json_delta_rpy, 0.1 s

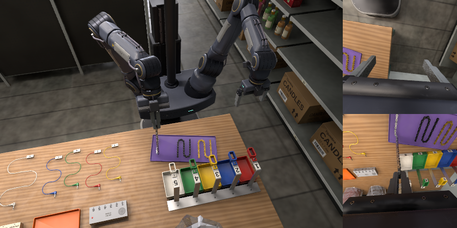R 460 -185 227, 42 -3 -91, 6 100 0, 5. L 388 255 155, 0 0 -100, 0 100 0, 110. Camera 980 -253 937, -61 15 -78, 26 97 -2

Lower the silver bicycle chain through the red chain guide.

{"right": {"position": {"x": -1.2, "y": -3.1, "z": 15.7}, "rotation": {"roll": -0.1, "pitch": -1.7, "yaw": 1.3}, "grip": 0.00}}
